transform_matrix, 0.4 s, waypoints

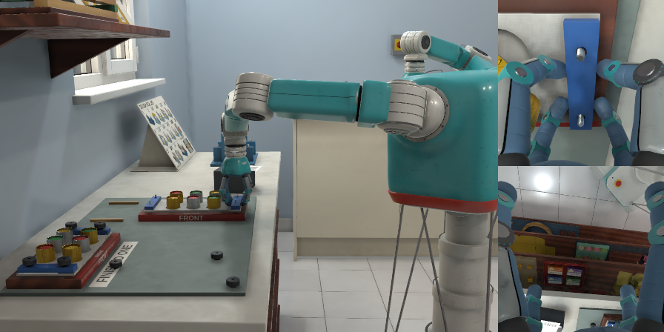R 281 -266 257, 0 0 -100, 0 100 0, 126, tips 0 -73 123, 72 0 123, 0 72 123, -72 0 123. L 549 252 48, 0 0 -100, -10 -100 0, 40, tips 0 27 122, 26 0 122, 0 -26 122, -27 0 122. Base. Camera -506 1372 457, 65 -73 -20, -75 -66 -2
right matrix: -1.000 0.000 -0.002 0.281 0.000 1.000 0.000 -0.266 0.002 0.000 -1.000 0.257; gripper: 0.126; thumb: 0.000 -0.073 0.123; index: 0.072 0.000 0.123; middle: 0.000 0.072 0.123; ring: -0.072 0.000 0.123
left matrix: 0.995 -0.099 0.002 0.549 -0.099 -0.995 0.000 0.252 0.002 0.000 -1.000 0.048; gripper: 0.040; thumb: 0.000 0.027 0.122; index: 0.026 0.000 0.122; middle: 0.000 -0.026 0.122; ring: -0.027 0.000 0.122
base: 0.000 0.000 0.000

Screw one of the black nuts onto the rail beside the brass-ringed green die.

right matrix: -1.000 0.000 -0.001 0.281 0.000 1.000 0.000 -0.266 0.001 0.000 -1.000 0.257
left matrix: 1.000 -0.031 0.000 0.531 -0.031 -1.000 0.001 0.276 0.000 -0.001 -1.000 0.086; gripper: 0.044; thumb: 0.000 0.029 0.123; index: 0.029 0.000 0.122; middle: 0.000 -0.028 0.122; ring: -0.028 0.000 0.122
